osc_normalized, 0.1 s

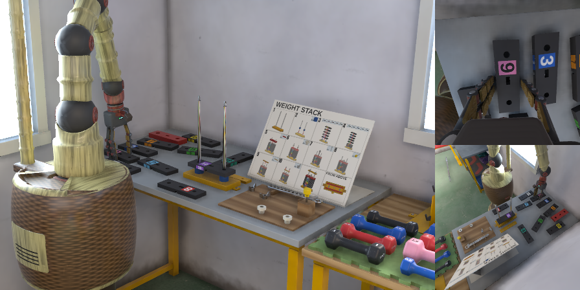R 446 246 744, 10 -1 -100, 99 -12 10, 67. Base. Camera -1257 -1561 1562, 75 58 -30, 62 -79 1

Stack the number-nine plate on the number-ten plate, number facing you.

[0.000, 0.000, 0.002, -0.002, 0.002, 0.000, 0.59, 0.000, 0.000, 0.000]
